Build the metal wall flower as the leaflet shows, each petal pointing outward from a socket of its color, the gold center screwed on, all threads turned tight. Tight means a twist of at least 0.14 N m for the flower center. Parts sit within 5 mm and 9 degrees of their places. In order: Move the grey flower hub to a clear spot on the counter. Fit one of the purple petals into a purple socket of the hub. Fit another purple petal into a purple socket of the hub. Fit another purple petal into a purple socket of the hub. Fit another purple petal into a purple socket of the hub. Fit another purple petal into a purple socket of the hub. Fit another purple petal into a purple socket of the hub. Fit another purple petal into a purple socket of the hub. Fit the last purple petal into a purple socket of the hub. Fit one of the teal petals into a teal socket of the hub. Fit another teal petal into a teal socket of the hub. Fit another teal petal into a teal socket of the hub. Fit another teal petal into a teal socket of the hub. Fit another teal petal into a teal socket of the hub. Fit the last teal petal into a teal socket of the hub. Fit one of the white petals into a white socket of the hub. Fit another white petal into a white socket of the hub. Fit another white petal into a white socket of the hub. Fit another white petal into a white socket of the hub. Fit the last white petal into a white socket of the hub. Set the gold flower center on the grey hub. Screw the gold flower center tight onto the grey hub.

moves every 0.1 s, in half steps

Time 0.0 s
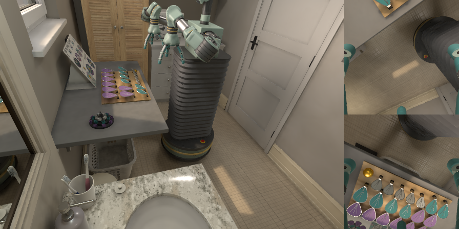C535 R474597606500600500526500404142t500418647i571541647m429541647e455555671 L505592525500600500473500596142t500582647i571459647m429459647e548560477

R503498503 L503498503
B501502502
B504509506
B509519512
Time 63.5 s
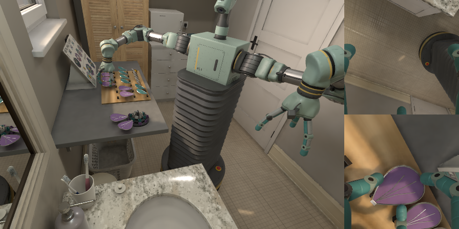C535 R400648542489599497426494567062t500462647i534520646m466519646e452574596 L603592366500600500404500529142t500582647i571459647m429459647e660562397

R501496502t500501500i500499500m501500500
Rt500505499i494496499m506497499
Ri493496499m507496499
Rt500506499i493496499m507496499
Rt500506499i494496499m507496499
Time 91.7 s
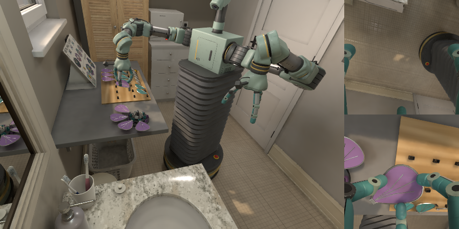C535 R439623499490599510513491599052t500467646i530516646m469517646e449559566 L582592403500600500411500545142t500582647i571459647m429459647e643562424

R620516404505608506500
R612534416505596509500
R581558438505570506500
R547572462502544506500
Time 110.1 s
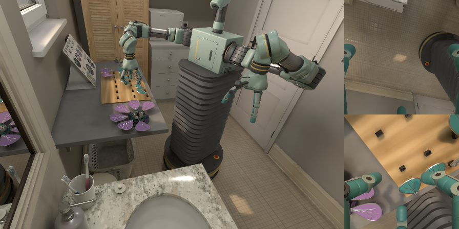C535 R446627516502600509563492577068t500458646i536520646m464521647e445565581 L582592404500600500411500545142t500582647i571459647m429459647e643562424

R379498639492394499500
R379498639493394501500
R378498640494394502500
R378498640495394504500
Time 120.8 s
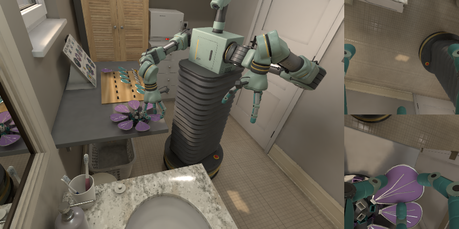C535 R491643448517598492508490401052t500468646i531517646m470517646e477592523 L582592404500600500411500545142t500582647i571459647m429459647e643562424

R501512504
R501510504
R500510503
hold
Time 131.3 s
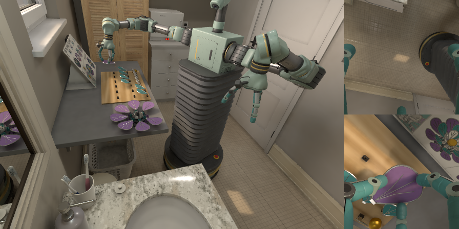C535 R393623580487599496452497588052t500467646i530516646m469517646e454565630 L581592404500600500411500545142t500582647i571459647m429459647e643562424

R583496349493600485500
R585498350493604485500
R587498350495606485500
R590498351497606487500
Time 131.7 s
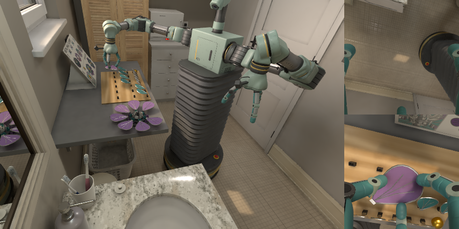C535 R406623557493600498505502600052t500467646i530516646m469517646e450564619 L581592404500600500411500545142t500582647i571459647m429459647e643562424

R594498352498606486500
R601498354500606487500
R610498358501606489500
R618498361504606489500
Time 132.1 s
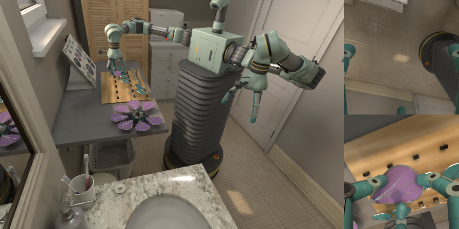C535 R422623534499600501558500581052t500467646i530516646m469517646e446564602 L582592404500600500411500545142t500582647i571459647m429459647e643562424

R623498364504606489500
R632498368506608489500
R639498370508608491500
R645498372511608491500
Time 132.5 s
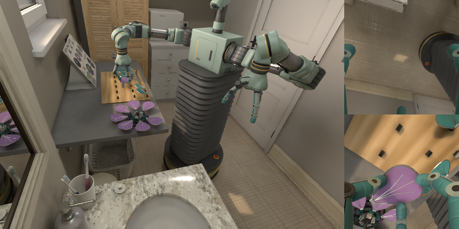C535 R442623512506600503593494537052t500467646i530516646m469517646e445567583 L582592404500600500411500545142t500582647i571459647m429459647e643562424

R650498373511606491500
R652498376512606492500
R655498377515604493500
R656498378515602493500
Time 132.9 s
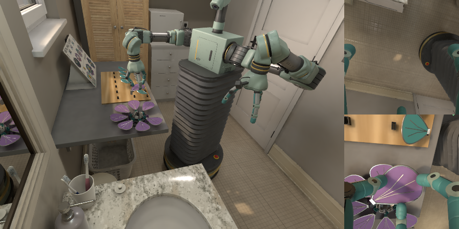C535 R465623492512599505598489481052t500467646i530516646m469517646e449572562 L582592403500600500411500545142t500582647i571459647m429459647e643562424

R654500378516596494500
R643510384515580495500
R627524393510562496500
R592550420506540498500
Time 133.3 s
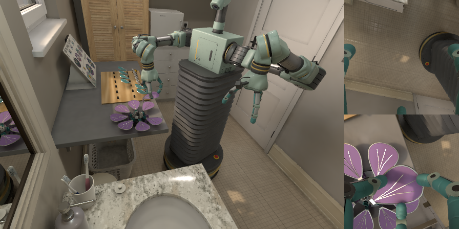C535 R487626474517598507581490442052t500467646i530516646m469517646e460577540 L582592403500600500411500545142t500582647i571459647m429459647e643562424

R558572447502524499500
R529578475
R512572492e519560489
R506548500
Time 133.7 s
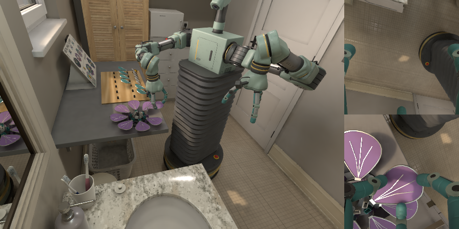C535 R492637469518598506577490436052t500467646i530516646m469517646e466586533 L582592404500600500411500545142t500582647i571459647m429459647e643562424

hold
hold
R500500503
hold
hold
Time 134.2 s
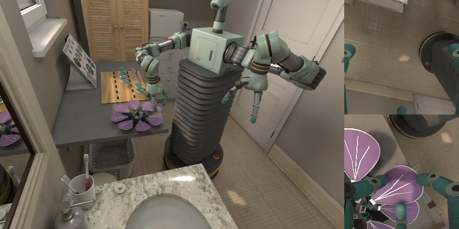C535 R492640468518598506577490437052t500467646i530516646m469517646e466589534 L582592404500600500411500545142t500582647i571459647m429459647e643562424

hold
hold
R500498506
R498498507
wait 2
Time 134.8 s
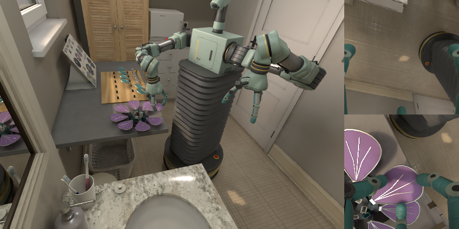C535 R492640469518598506577490436052t500467646i530516646m469517646e466589534 L582592404500600500411500545142t500582647i571459647m429459647e643562424

R500496503
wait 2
R501504502
R503512500
R504518502
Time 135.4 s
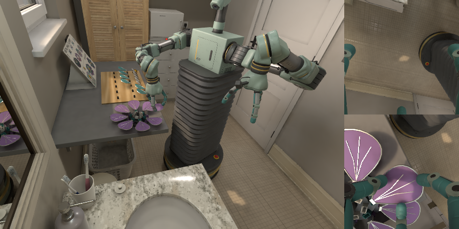C535 R492640469518598506577490437052t500467646i530516646m469517646e466589534 L582592404500600500411500545142t500582647i571459647m429459647e643562424

R503518503
R503516503
R500514503
R500512503
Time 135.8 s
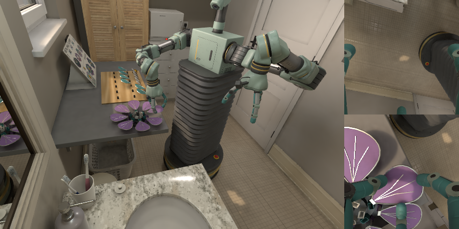C535 R492643469518598506577490437052t500467646i530516646m469517646e467591534 L582592404500600500411500545142t500582647i571459647m429459647e643562424

R500508503
R500504503500500500500
hold
hold
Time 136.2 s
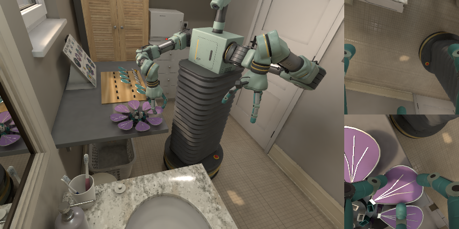C535 R492645469518598506577490436052t500467646i530516646m469517646e467592534 L582592404500600500411500545142t500582647i571459647m429459647e643562424

hold
hold
R501504502
R501508502
R500510503
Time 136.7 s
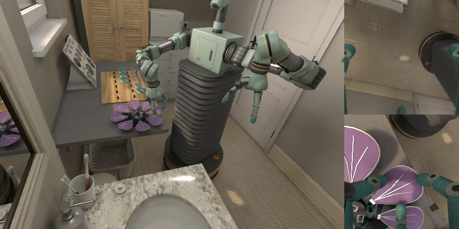C535 R492646469518598506577490436052t500467646i530516646m469517646e467593534 L582592404500600500411500545142t500582647i571459647m429459647e643562424

R500510503i486493495
Rt500505499i490496497m510495497
Rt500498500i499500499m502500499
Rt500493501i504504500m497503500
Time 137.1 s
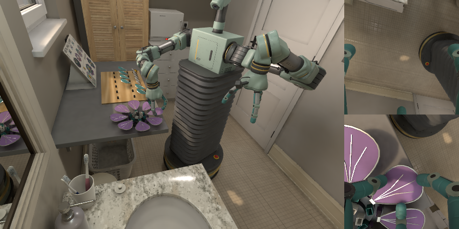C535 R492647468518598506577490436053t500467646i530516646m469517646e467593534 L582592404500600500411500545142t500582647i571459647m429459647e643562424

Rt500492501i505504501m495504501
Ri505504501
Rt500498500i503502500
Rm499500500
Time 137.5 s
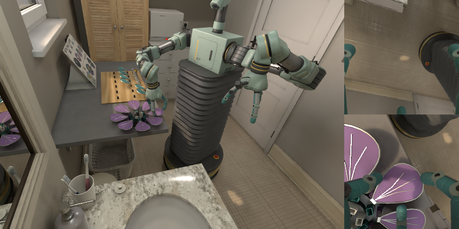C535 R492647468518598506577490437066t500459646i535521646m465520647e467594534 L582592404500600500411500545142t500582647i571459647m429459647e643562424

R501494504
R498478504
R494458502
R489430509498494501500
R486412517497484503500
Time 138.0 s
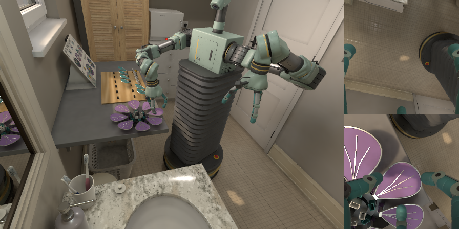C535 R491643469517598506577490437066t500460646i535521646m465520647e466590534 L582592404500600500411500545142t500582647i571459647m429459647e643562424

R482408534490452506500
R481416548484416512500t500503500i497498500m503499500
R476438561481388514500m504498499
R474458568482374519500t500507499i492495499m509495498
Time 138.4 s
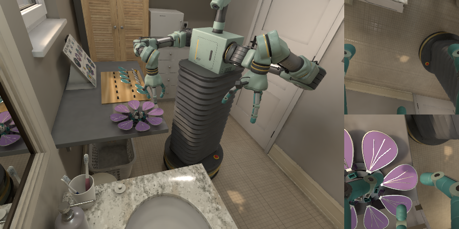C535 R488630474511599504594491468062t500462646i534520646m466519647e461579539 L582592404500600500411500545142t500582647i571459647m429459647e643562424

R472478572486370520500t500501500i499499500m502499500
R472488575490368522500t500505499i494496499m506496499e464458560
R472494575494366524500t500498501i502501501m497502501
R470496576498366525500
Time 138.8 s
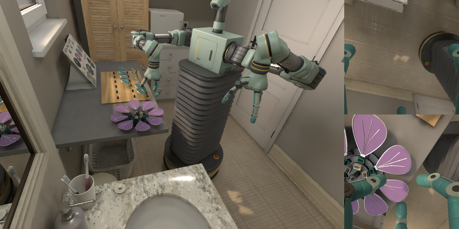C535 R483627485498600499593502537051t500466646i529517646m472516646e455571549 L582592404500600500411500545142t500582647i571459647m429459647e643562424

R470498576502368527500
R470498576506368529500t500499500
R473498576512368529500
R473498576516368531500
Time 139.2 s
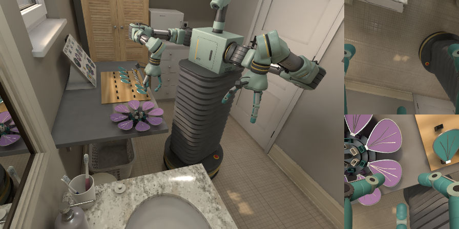C535 R478627496484599495545512589058t500463647i532518647m468518647e451563559 L582592404500600500411500545142t500582647i571459647m429459647e643562424

R472498575520370533500
R470502576524372534500
R470506576530374535500
R470514576533378535500
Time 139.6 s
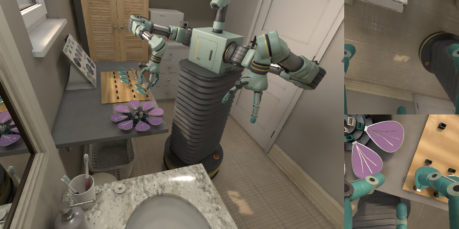C535 R473628507471595491476502597058t500463647i532518647m468518647e450554567 L582592404500600500411500545142t500582647i571459647m429459647e643562424

R469528577532392533500
R466542577526414527500
R469554562519444518500
R472554540
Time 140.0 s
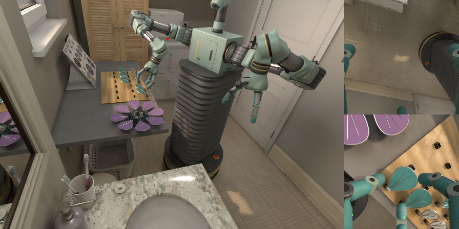C535 R468633518462592487433482572058t500463647i532518647m468518647e449551574 L582592404500600500411500545142t500582647i571459647m429459647e643562424

R480542520
hold
R495508504
hold
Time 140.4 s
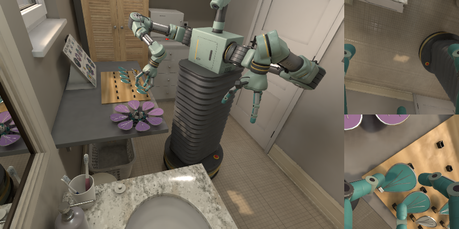C535 R466639520461591487429479568058t500463647i532518647m468518647e448554576 L582592403500600500411500545142t500582647i571459647m429459647e643562424

hold
hold
R496512501
R492524499
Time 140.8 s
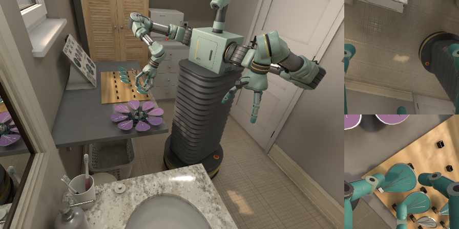C535 R465639520461591487430479568058t500463647i532518647m468518647e448554576 L582592404500600500411500545142t500582647i571459647m429459647e643562424

R490532498
R490530498
R492522499
R493516501
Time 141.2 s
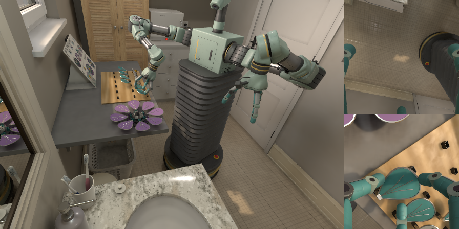C535 R464644520461591488430479568058t500463647i532518647m468518647e447558575 L582592404500600500411500545142t500582647i571459647m429459647e643562424

R496508501
hold
hold
Rt500504500i496498500m504498500
Rt500505500i495497500
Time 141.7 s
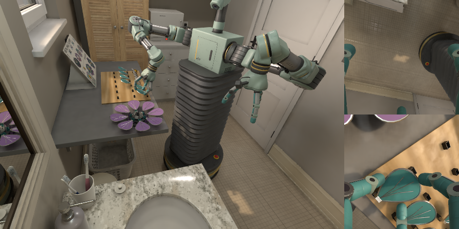C535 R463645520461591487430479568057t500464647i531518647m469518647e447559575 L582592404500600500411500545142t500582647i571459647m429459647e643562424

Rt500505500m504497500
Rt500505500i499500500m504497500
Rt500500499m504497500
Rt500504499i493496498m505497499
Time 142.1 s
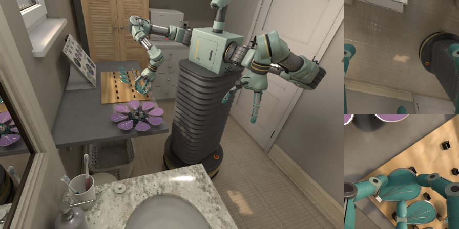C535 R463645520461591487430479568049t500468646i529517647m473516647e447559575 L582592404500600500411500545142t500582647i571459647m429459647e643562424

Rt500505498i490494497m506497498
Rt500506498m507496497
Rt500506498i491495497m507496497
Rt500505499i490495497m508496497
Rt500506499i489494497m509495497
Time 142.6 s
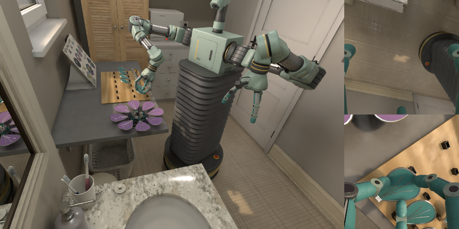C535 R463645520461591487430479568043t500472645i527515646m474514646e447558575 L582592404500600500411500545142t500582647i571459647m429459647e643562424

Rt500507498i488493496m511494496
Rt500508498i487493495m512494496
Rt500508497i485492494m513493495
R504498505498500507500t500509497i484491494m514492495
R507494505495500512500
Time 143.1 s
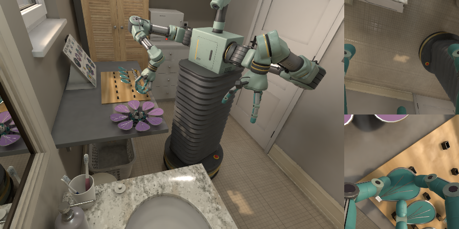C535 R463645520460591487430479568042t500472646i526515647m474514646e447558575 L582592404500600500411500545142t500582647i571459647m429459647e643562424

R507490505
R504484505
R503476503
R501466504498500501500
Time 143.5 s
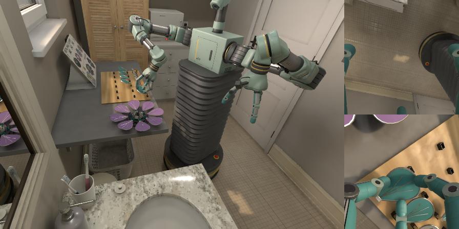C535 R464643520456589485431477568042t500472646i526514647m474514646e448557573 L582592404500600500411500545142t500582647i571459647m429459647e643562424

R501450504
R501432502
R496408493500502500500
R485394476500506500500
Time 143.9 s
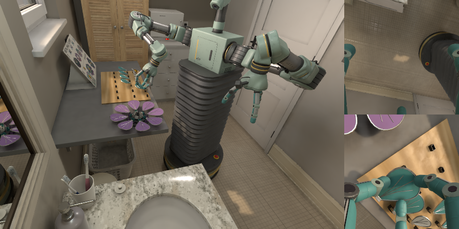C535 R464634520456588485431477568042t500472646i526514647m474514646e449550576 L582592404500600500411500545142t500582647i571459647m429459647e643562424

R449406428500514500500
R411428379502522499500
R391458343502528499500
R388476330500530500500
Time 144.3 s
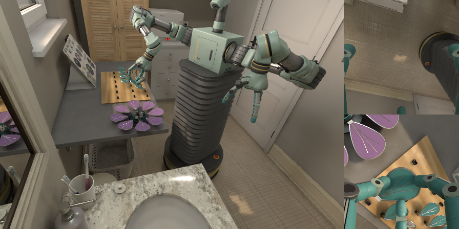C535 R453622505455589490438476575042t500472646i526514647m474514646e452544570 L582592404500600500411500545142t500582647i571459647m429459647e643562424

R409490333498532501500
R445494339498534501500
R490498348498534504500
R530504360498534504500
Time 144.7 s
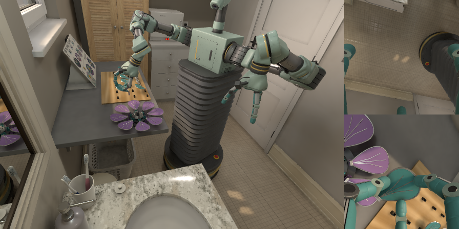C535 R441621479454589499452476584042t500472646i526514647m474514646e459548547 L581592403500600500411500545142t500582647i571459647m429459647e643562424

R550518380498530504500
R545544408498522504500
R527566440
R512574468
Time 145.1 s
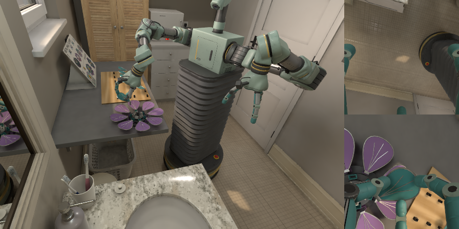C535 R448626463453588506464475590042t500472646i526514647m474514646e472555528 L582592403500600500411500545142t500582647i571459647m429459647e643562424

R504562489498502501500
R502540499
hold
hold
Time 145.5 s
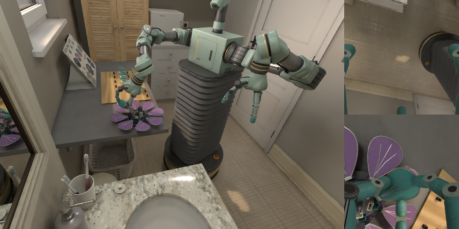C535 R448634461452588506465475591042t500472646i526514647m474514646e473561525 L581592404500600500411500545142t500582647i571459647m429459647e643562424

hold
hold
hold
R500506506
R501514507499498498500
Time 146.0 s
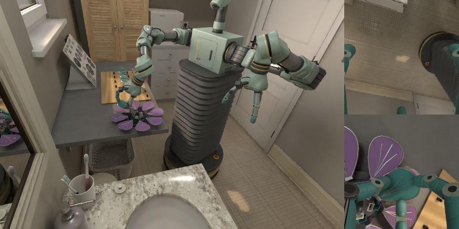C535 R448635461452588506465475591042t500472646i526514647m474514646e473561525 L582592404500600500411500545142t500582647i571459647m429459647e643562424

R501518507
R500518506
R501514504
R501512504
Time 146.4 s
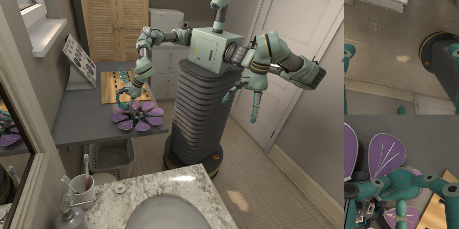C535 R448638461453588505465476590042t500472646i526514647m474514646e472563526 L582592404500600500411500545142t500582647i571459647m429459647e643562424

R501510504
R500510503
hold
hold
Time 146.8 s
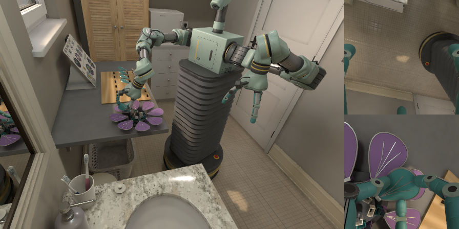C535 R448640461453588505465476590042t500472646i526515647m474514646e472565525 L582592404500600500411500545142t500582647i571459647m429459647e643562424

R501500504
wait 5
R503496503
hold
hold
R503502503
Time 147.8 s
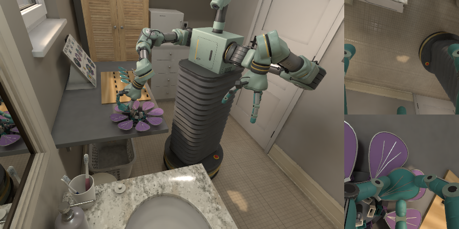C535 R448640461453588505465476590042t500472646i526515647m474514646e472565525 L582592404500600500411500545142t500582647i571459647m429459647e643562424

R501508504
R501510504
R501510504m514493494
Rt500506498i489494496m510496496
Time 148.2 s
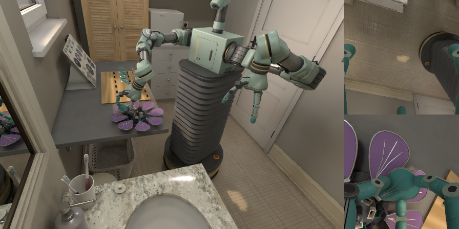C535 R448642461453588505465476590042t500472646i526515647m474514646e472566525 L582592404500600500411500545142t500582647i571459647m429459647e643562424

Rt500498500i498499499m501500499
Rt500493501i504503500m495504500
Rt500492501i505504500m494504501
Rt500493501m494504501
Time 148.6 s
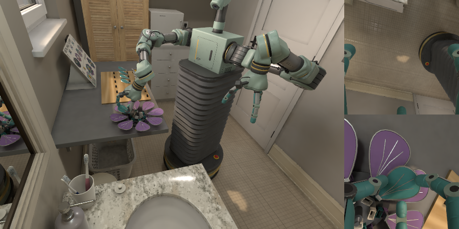C535 R448642461453588505465476590051t500466647i529516647m472516646e472566525 L582592404500600500411500545142t500582647i571459647m429459647e643562424

Rt500498500m497502500
Rm499501500
R503494503
R508480503i499500500
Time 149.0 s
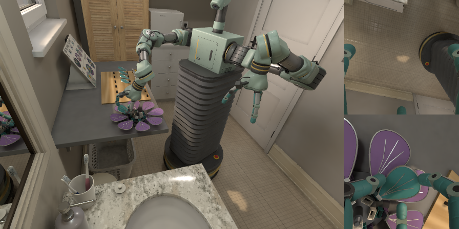C535 R448642461453588505464476590056t500464647i531518647m469518647e472566525 L582592404500600500411500545142t500582647i571459647m429459647e643562424

R517464504
R519440513
R515424529
R501424562500498500500
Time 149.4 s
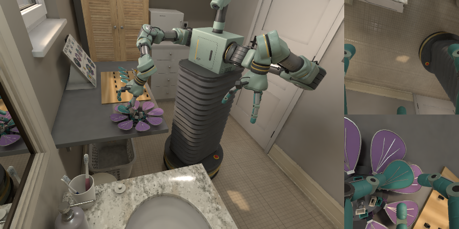C535 R451634463453588505464476590056t500464647i531518647m469518647e472560527 L582592403500600500411500545142t500582647i571459647m429459647e643562424

R487436598502494499500t500499500i501500500m499500500
R473458634502490496500e422450618
R466478656502484496500e413468641
R464490669500482494500e415480658
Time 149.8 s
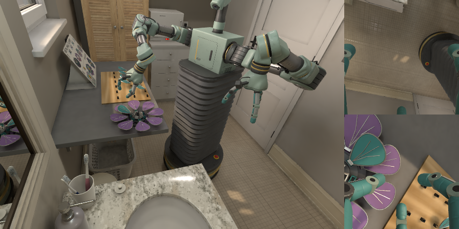C535 R447627482454589502459476588057t500463647i531518647m468518647e461551543 L582592404500600500411500545142t500582647i571459647m429459647e643562424

R463496672500480494500e425482670
R465498673500480494500
R465498673500478494500
R465498676502478496500
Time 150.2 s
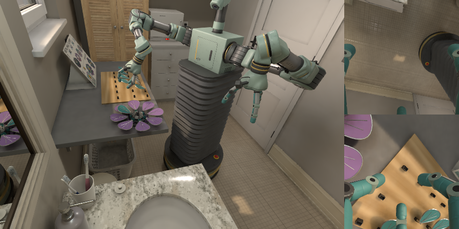C535 R441627509456590497448478583057t500463647i531518647m468518647e450548570 L582592404500600500411500545142t500582647i571459647m429459647e643562424

R463498675502478496500
R465500676502480496500
R465500673500480494500
R465498673499480496500
